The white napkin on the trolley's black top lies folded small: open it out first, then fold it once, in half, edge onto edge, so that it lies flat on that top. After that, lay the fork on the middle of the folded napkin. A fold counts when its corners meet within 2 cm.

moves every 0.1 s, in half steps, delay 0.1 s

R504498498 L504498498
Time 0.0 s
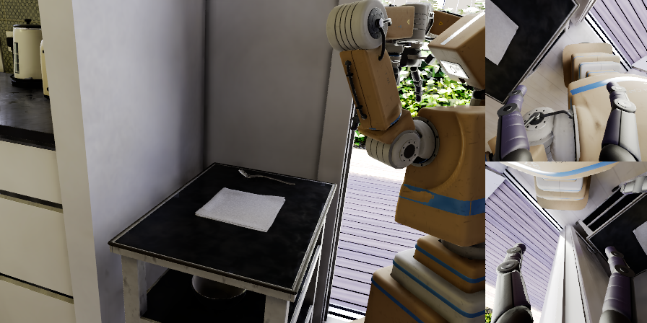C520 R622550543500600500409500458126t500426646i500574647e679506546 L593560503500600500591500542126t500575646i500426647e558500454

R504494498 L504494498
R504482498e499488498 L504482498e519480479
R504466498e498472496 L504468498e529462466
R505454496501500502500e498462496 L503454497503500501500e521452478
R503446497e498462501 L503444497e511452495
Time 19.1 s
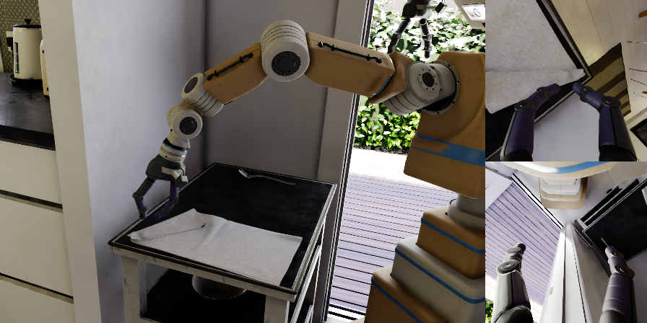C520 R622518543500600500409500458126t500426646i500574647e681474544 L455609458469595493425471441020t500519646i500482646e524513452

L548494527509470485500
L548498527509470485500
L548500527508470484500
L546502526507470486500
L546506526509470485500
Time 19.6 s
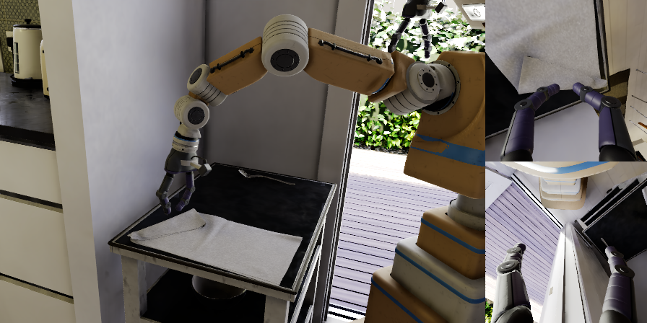C520 R622518543500600500409500458126t500426646i500574647e681474544 L467608466485599494441486421020t500519646i500482646e525511453

L546508526509470485500
L545512524509470485500
L542514523509472485500
L527508512505484491500
L512500503503494497500
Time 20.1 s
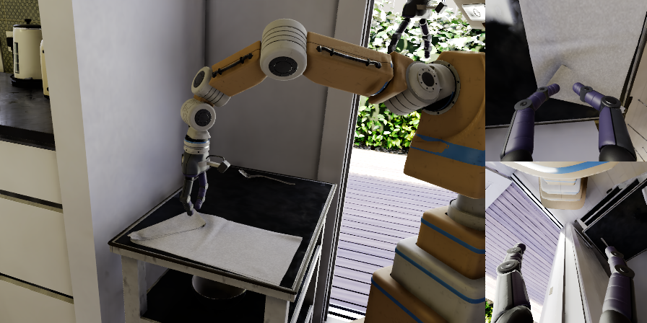C520 R622518543500600500409500458126t500426646i500574647e681474544 L478612473498600499464499407020t500519646i500482646e524513453

hold
hold
hold
L504496498
L504498498
hold
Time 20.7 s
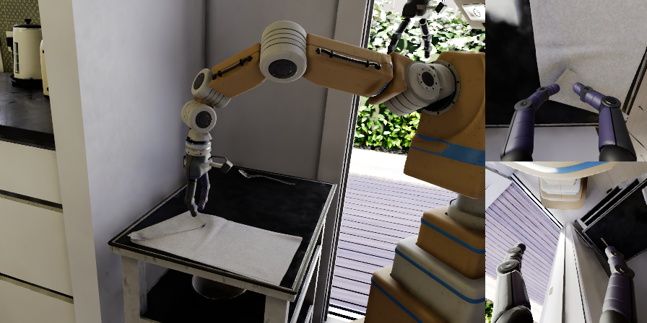C520 R622518543500600500409500458126t500426646i500574647e681474544 L479613474500600501466501406020t500519646i500482646e524514452

hold
hold
L500512496500496500500
L499526492500494500500
L501528491500494500500
L502520495
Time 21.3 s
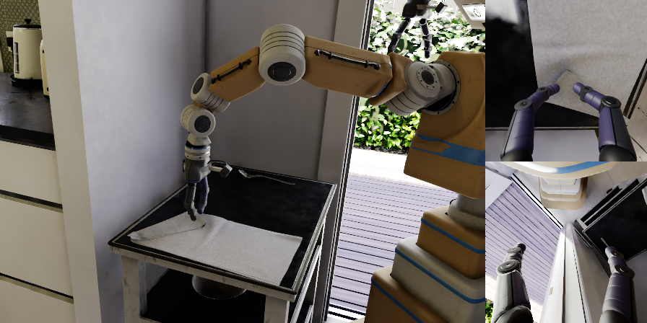C520 R622518543500600500409500458126t500426646i500574647e681474544 L479616473501600500468500405020t500519646i500482646e523516453

L504516498
L504512498
L504506498
hold
hold
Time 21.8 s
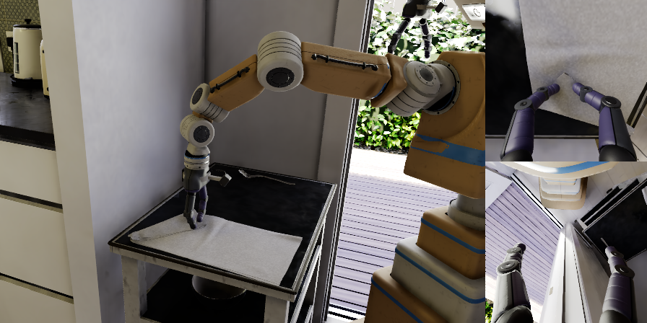C520 R622518543500600500409500458126t500426646i500574647e681474544 L479621473500600500470500405020t500518646i500482646e523519454

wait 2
Lt500495500i500505500
hold
Lt500495500
L504498498t500495500i500505500
Lt500496500i500505500
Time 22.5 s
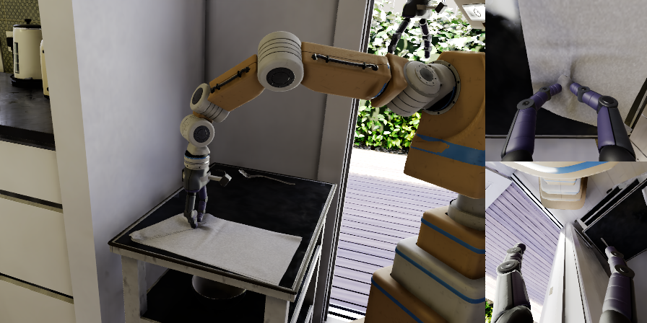C520 R622518543500600500409500458126t500426646i500574647e681474544 L478621473500600500470500405011t500514646i500486646e523519454

Lt500496500
Lt500496500i500505500
Lt500496500i500505500
Lt500496500i500505500
Lt500495500i500506500
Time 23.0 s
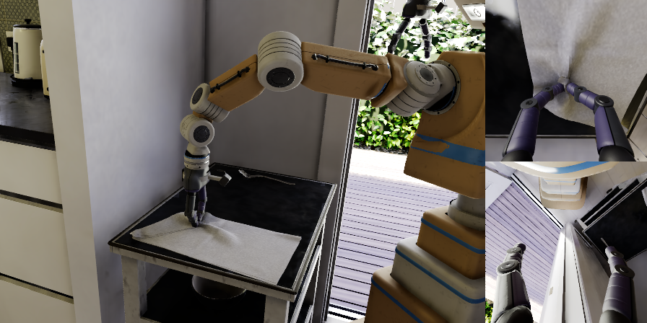C520 R622518543500600500409500458126t500426646i500574647e681474544 L478621473500600500470500405002t500509646i500490647e523519454

Lt500497499i500505498
Lt500493497i500511495
Lt500489495i500517492
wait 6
L502486499
L498472501
L497464503
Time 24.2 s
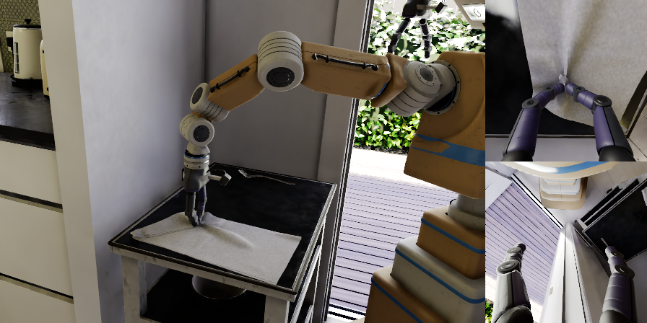C520 R622518543500600500409500458126t500426646i500574647e681474544 L478620473500600500470501405000t500507646i500491647e523518454

L497464503
L501474502
hold
hold
hold
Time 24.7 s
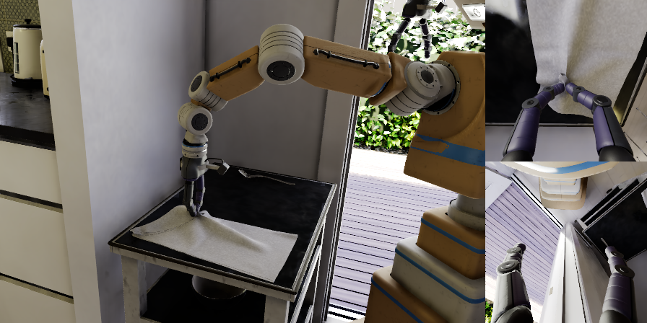C520 R622518543500600500409500458126t500426646i500574647e681474544 L477614474500600500470500405000t500507646i500491647e523515454

hold
L505510496
L508524494
L510530493
L511524495
L509514496
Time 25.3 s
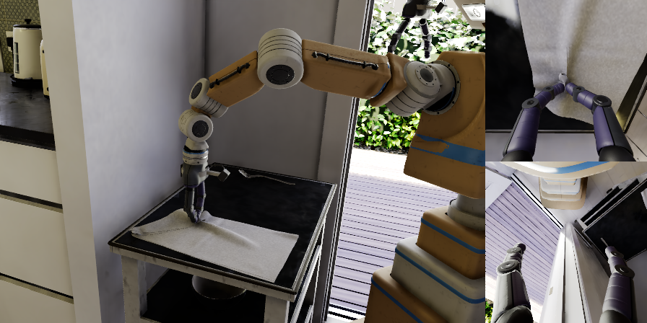C520 R622518543500600500409500458126t500426646i500574647e681474544 L478619473501600500470500405000t500507646i500491647e523518454

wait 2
L503500497
Li500516493
Lt500495497i500510495
Lt500505499i500499498
Lt500512500i500491499
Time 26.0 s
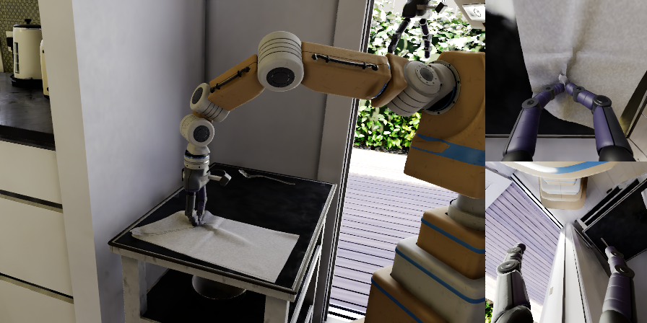C520 R622518543500600500409500458126t500426646i500574647e680474544 L478621473500600500470501405000t500507646i500491647e523519454

Lt500513500i500489500
Lt500513501i500488501
Lt500510501i500491501
Lt500507501
Lt500504501i500498500
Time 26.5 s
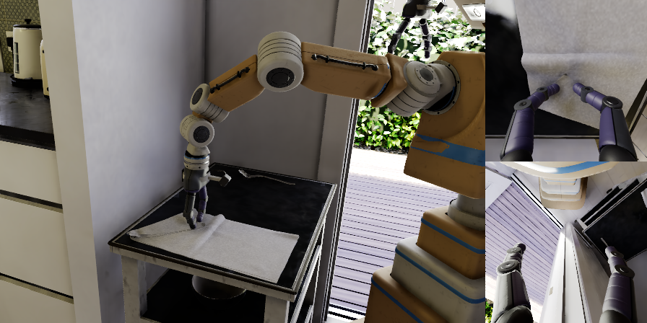C520 R622518543500600500409500458126t500426646i500574647e681474544 L478621473500600500470500405022t500520645i500481646e523519454

Lt500497500i500506499
Lt500493498i500511497
Lt500491498i500513496
hold
Lt500497500i500504499
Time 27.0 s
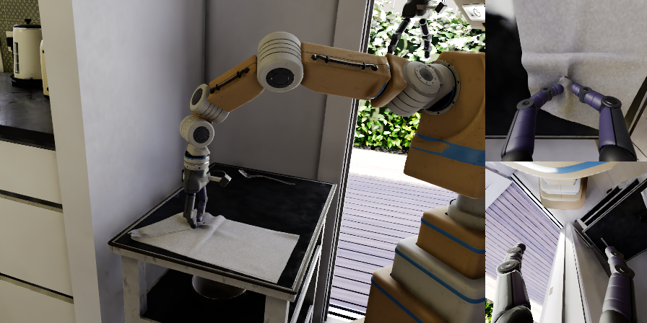C520 R622518543500600500409500458126t500426646i500574647e681474544 L478621473500600500470500405008t500514644i500490643e523519454

Li500500501
Lt500501501i500497502
Lt500502501i500496502
L504494498
Lt500502501
L504494498i500498501
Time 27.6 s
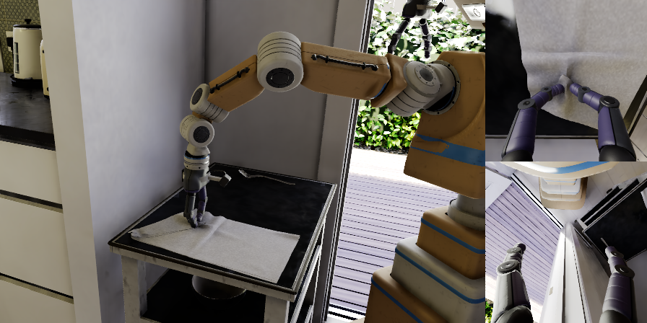C520 R622518543500600500409500458126t500426646i500574647e681474544 L478621473500600500470500405009t500514645i500489645e523519454

L504492498i500498501
L504490498t500501501
L504490498
Lt500505501i500494501
Li500494501
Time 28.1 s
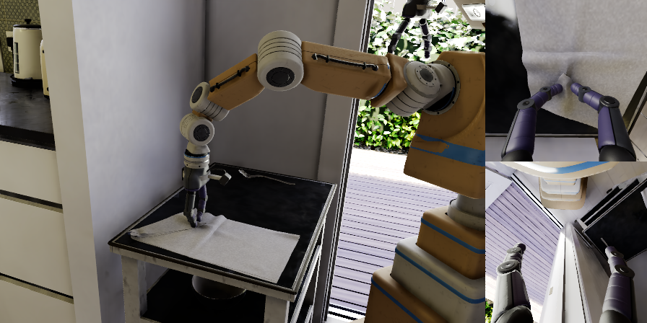C520 R622518543500600500409500458126t500426646i500574647e681474544 L478620473500600500470500405012t500516646i500487646e523518454

hold
Lt500501500
L504494498t500499500i500499500
L504492498t500496499i500505499
L504490498t500497500i500503500
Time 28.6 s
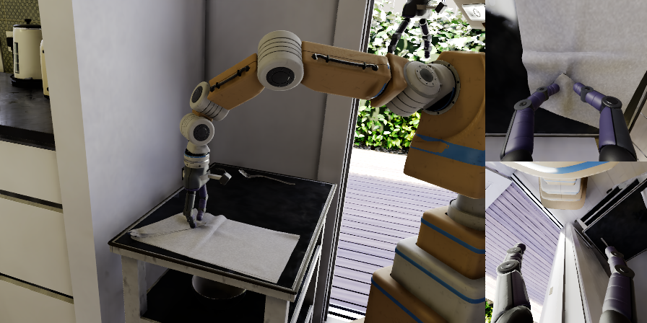C520 R622518543500600500409500458126t500426646i500574647e681474544 L478620473500600500470500405021t500519646i500481646e523518454

Lt500497499i500504499
Lt500501500i500499500
L504498498t500497499i500504499
L504502498t500501501i500499501
L504504498t500497499i500504499
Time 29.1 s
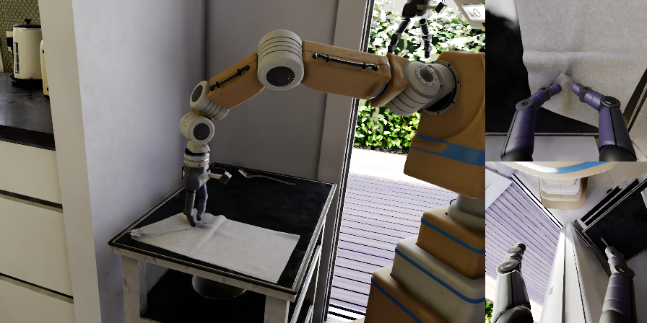C520 R622518543500600500409500458126t500426646i500574647e681474544 L478620473500600500470500405014t500516645i500485646e523518454

L504506498t500501501i500498501
hold
hold
hold
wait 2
Lt500496500i500504500
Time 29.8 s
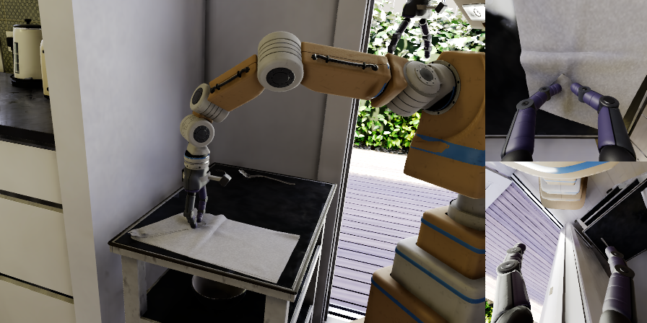C520 R622518543500600500409500458126t500426646i500574647e681474544 L478621473500600500470500405014t500515646i500485646e523519454

hold
Lt500496500i500504500
Lt500496500i500504500
Lt500496500i500504500
Lt500496500i500504500
Lt500496500i500505500
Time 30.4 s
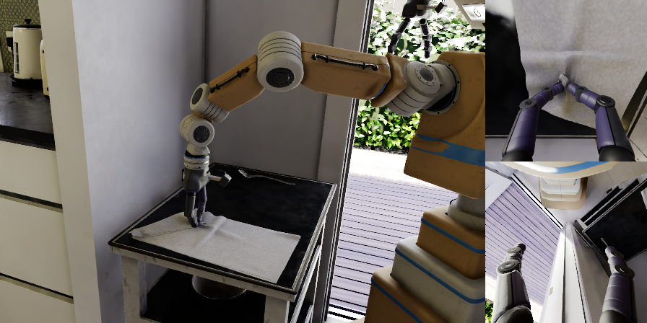C520 R622518543500600500409500458126t500426646i500574647e681474544 L478621473500600500470500405004t500510646i500490646e523519454

Lt500496500i500505500
Lt500496500i500505500
Lt500500499i500506500
Lt500497499i500504498
Lt500493497i500510496
Lt500489496i500513493
Lt500489496i500515493
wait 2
Lt500489495
L504494498
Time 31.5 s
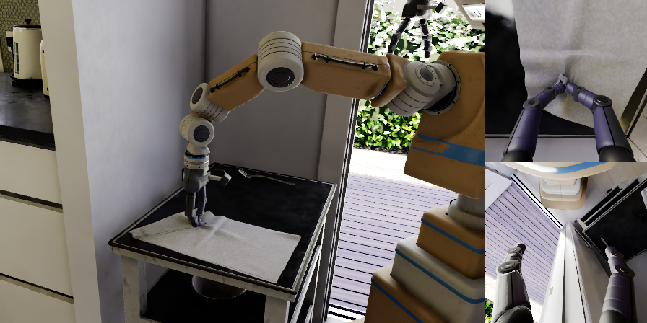C520 R622518543500600500409500458126t500426646i500574647e681474544 L478621473500600500470500405000t500508647i500492647e523519454

L502484499
L498474501
L499468503
L501474502
hold
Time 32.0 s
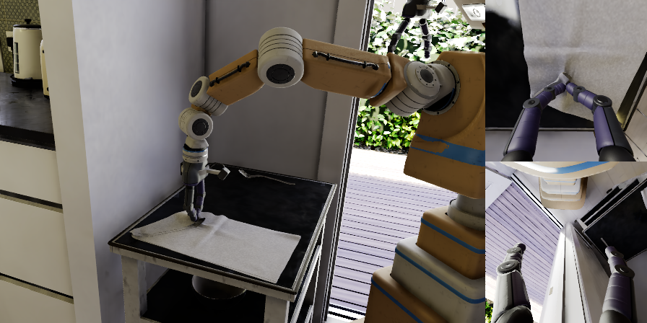C520 R622518543500600500409500458126t500426646i500574647e681474544 L478616474500600500470501405000t500508647i500492647e523517454

hold
L504496498
hold
L498486494499504503500
L486468487500510506500
L474454480500516511500
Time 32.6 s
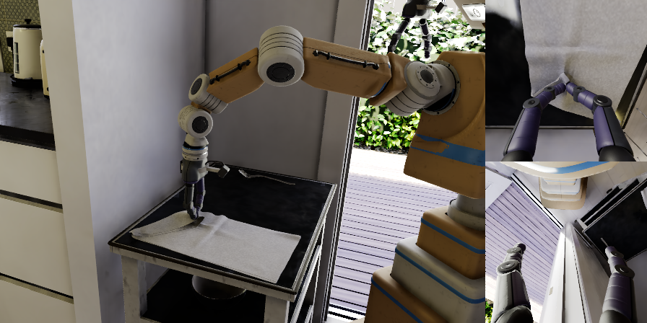C520 R622518543500600500409500458126t500426646i500574647e681474544 L477615473500600500469500405000t500508647i500492647e523516454

L467448479498520512500
L455450486498522512500
L444460500499522513500
L441474510499524513500
L446488516497528514500
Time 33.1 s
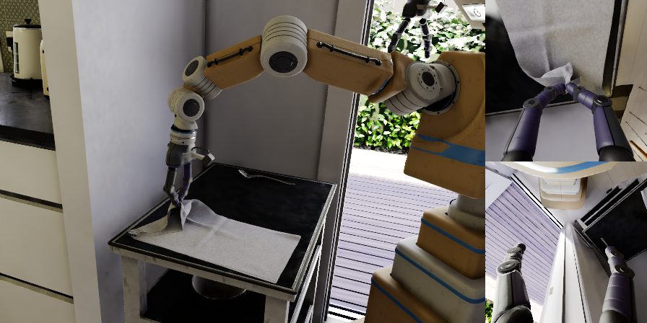C520 R622518543500600500409500458126t500426646i500574647e681474544 L465604470490599501453496412000t500508647i500492647e524511455

L452494520497532514500
L459500526497532514500
L468506531497532514500
L477512538497534514500
L490516543497532512500
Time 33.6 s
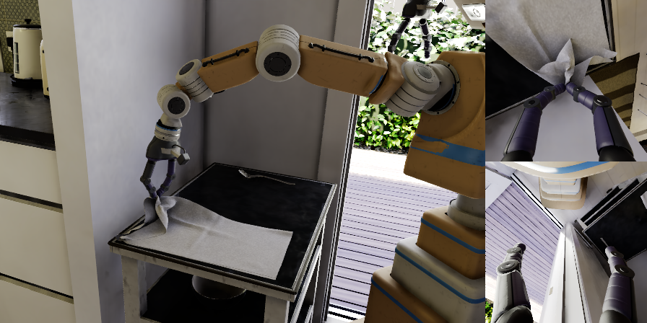C520 R622518543500600500409500458126t500426646i500574647e681474544 L452604477479598503431487429000t500508647i500492647e523516464

L504522550498530510500
L516528554498528510500
L526530552499524507500
L529528548499520503500
L526524541499516503500
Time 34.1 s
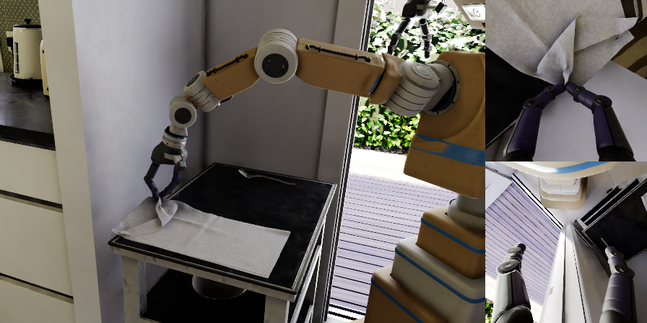C520 R622518543500600500409500458126t500426646i500574647e681474544 L453611490472596506416479450000t500508647i500492647e523517469

L521516530499512503500
L512506512
L505498502500502500500
hold
L504494498
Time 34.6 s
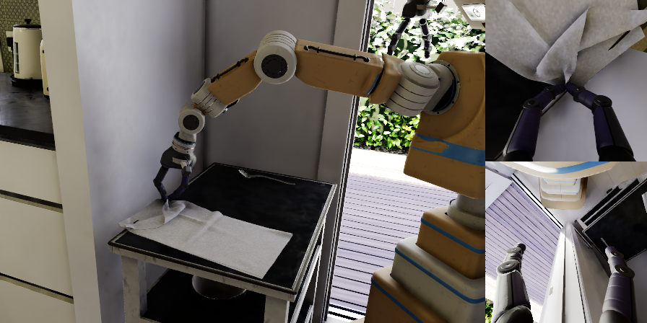C520 R622518543500600500409500458126t500426646i500574647e681474544 L456616497472596508412478458000t500508647i500492647e523518472

hold
hold
L503494497
L501492497
hold
hold
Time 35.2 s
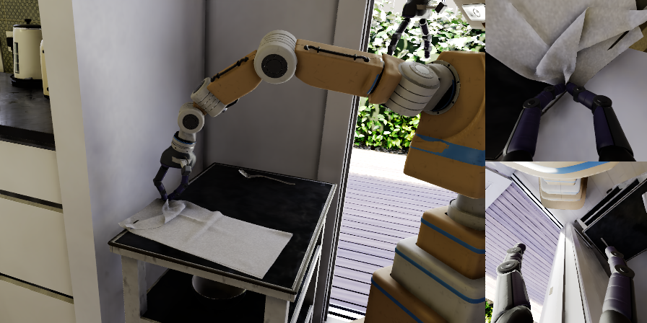C520 R622518543500600500409500458126t500426646i500574647e681474544 L456615497472596508412478458000t500508647i500492647e523518472

hold
L505490511501500502500
L505484522503500503500
L504484531504500505500
L505488533504500505500
L504496531504500505500
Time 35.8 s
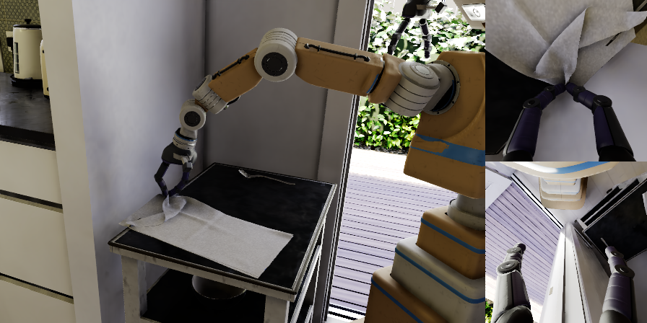C520 R622518543500600500409500458126t500426646i500574647e681474544 L456614501470595509413477457000t500508647i500492647e523517474

L503500527
L503498516503502503500
L502496506
hold
L504496498
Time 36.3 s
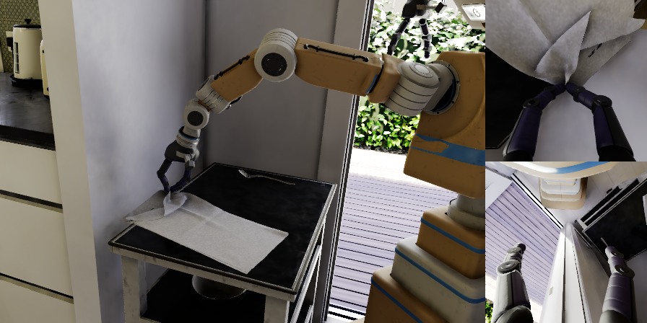C520 R622518543500600500409500458126t500426646i500574647e681474544 L456614507468594512413476458000t500508647i500492647e523517476

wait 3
Lt500494497i500510495
Lt500503499i500499498
Lt500509499i500491499
Lt500511500i500490500
hold
Lt500503500
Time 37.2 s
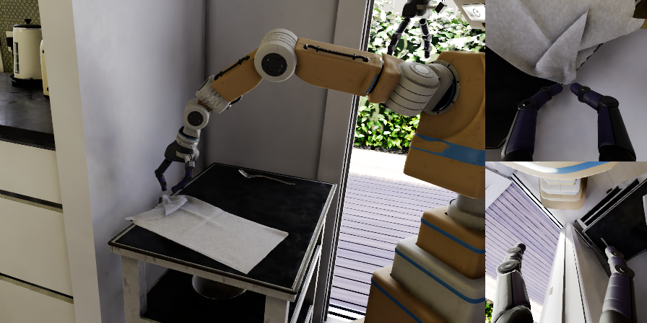C520 R622518543500600500409500458126t500426646i500574647e681474544 L456614507468594512413476458015t500517646i500485647e523517476

hold
hold
hold
hold
hold
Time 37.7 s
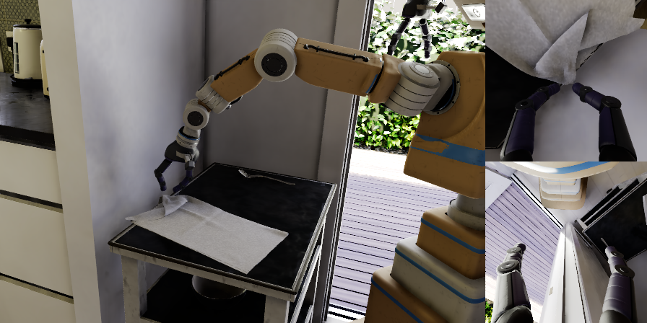C520 R622518543500600500409500458126t500426646i500574647e681474544 L456614507468594512413476458019t500518646i500482647e523517476

hold
hold
hold
hold
hold
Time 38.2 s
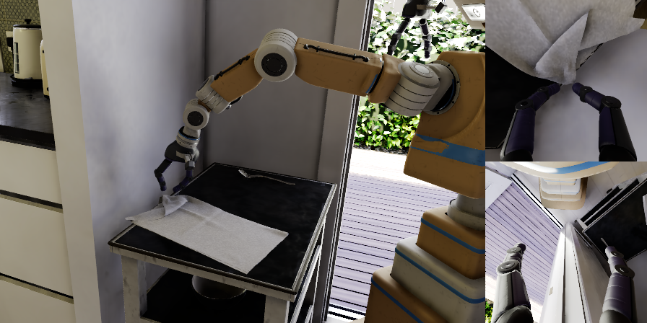C520 R622518543500600500409500458126t500426646i500574647e681474544 L456614507468594512413476458019t500518646i500482647e523517476

hold
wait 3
L512468486498500494500
L522444471495502489500
L536442452495504487500
L546454435493506488500
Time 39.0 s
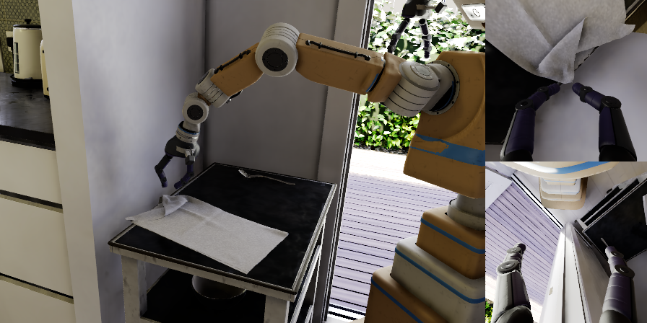C520 R622518543500600500409500458126t500426646i500574647e681474544 L458609504471595511412478458019t500518646i500482647e524513473

L552466424492506486500e513456453
L557476419491506484500e514462455
L556484418491506484500e514470455
L556488418491506484500
L557492415491506484500
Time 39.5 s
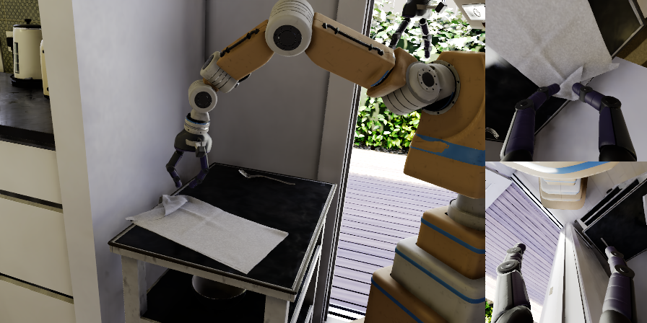C520 R622518543500600500409500458126t500426646i500574647e681474544 L471601485484598506407487465019t500518646i500482647e528501459

L556492416492506486500
L556496418495506489500
L557500415497506493500
L556504418498506494500
L559508419498506494500
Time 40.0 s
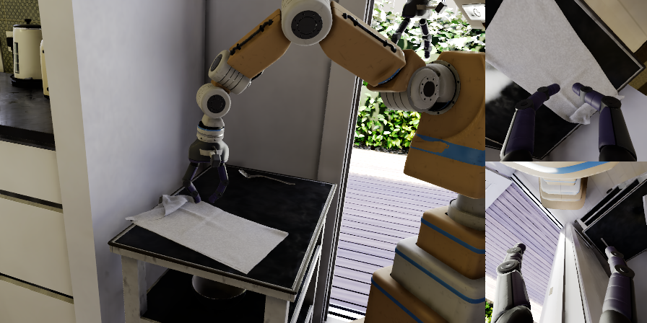C520 R622518543500600500409500458126t500426646i500574647e681474544 L486601463494600502405495470019t500518646i500482647e533495445

L560516420498506494500e520488470
L556522422498504496500e515494474
L554530427498504496500
L550534433498506496500
L547536441498506496500
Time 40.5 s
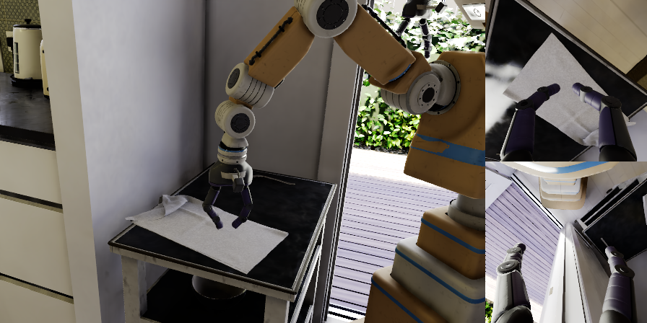C520 R622518543500600500409500458126t500426646i500574647e681474544 L500607442498600501403498475019t500518646i500482647e539492436

L540530451
L525516472499502498500
hold
hold
hold
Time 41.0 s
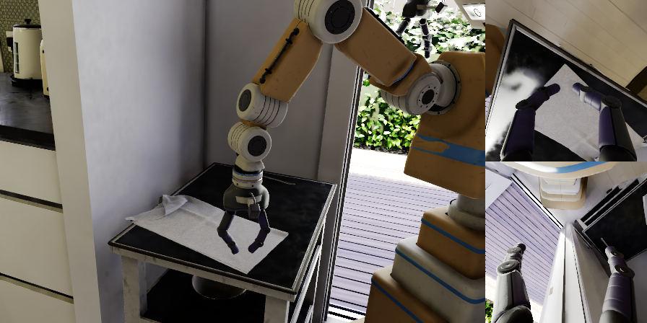C520 R622518543500600500409500458126t500426646i500574647e681474544 L508613432500600500402500478019t500518646i500482647e539494432

hold
hold
L502498499
hold
L500498500
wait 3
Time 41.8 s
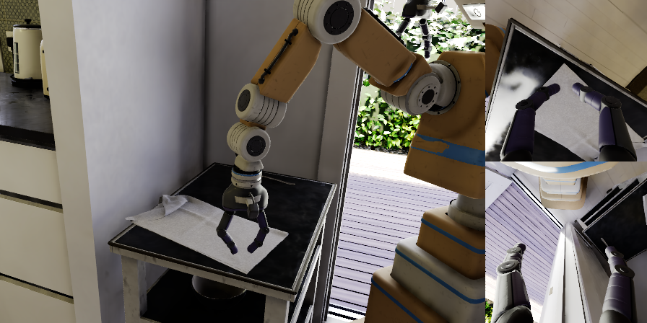C520 R622518543500600500409500458126t500426646i500574647e681474544 L507614432500600500402500478019t500518646i500482647e539494432

L503516501
L503534503
L503536503
L503524501
L503512501
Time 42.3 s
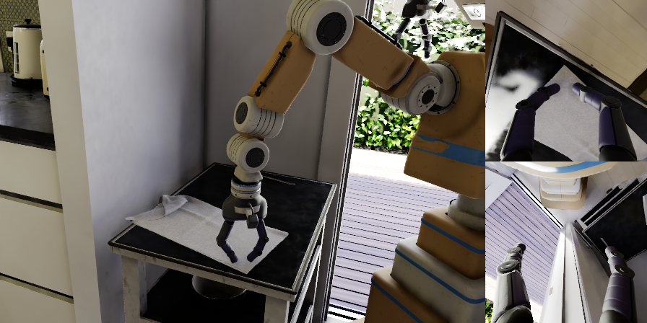C520 R622518543500600500409500458126t500426646i500574647e680474544 L508620433500600500402500478019t500518646i500482647e536499432

hold
hold
Lt500500501
L506500498
L523500493500496500500
L543500484500490500500i500499500
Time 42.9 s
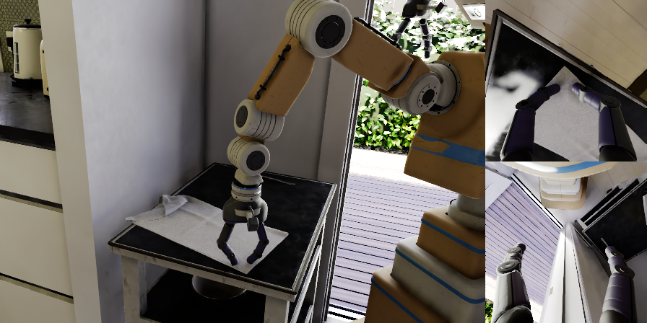C520 R622518543500600500409500458126t500426646i500574647e680474544 L508621433500600500403500478018t500517646i500483647e536500432

L564500477502484499500
L575500473502480499500t500501500
L581500470500480500500
L577500472500480500500
L551500483
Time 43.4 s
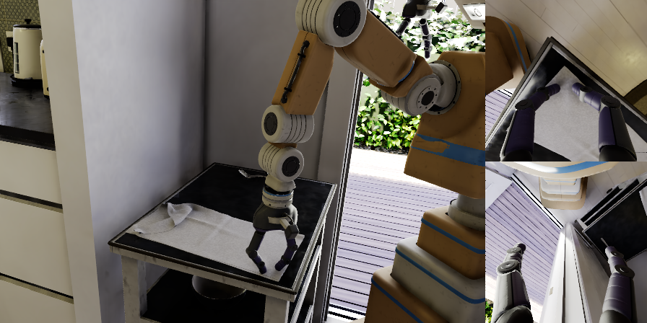C520 R622518543500600500409500458126t500426646i500574647e680474544 L525621426499600500407499463018t500518646i500483646e540496429

L521498493
Li500499501
Lt500501501
L503494501499498498500
L496470506500494500500
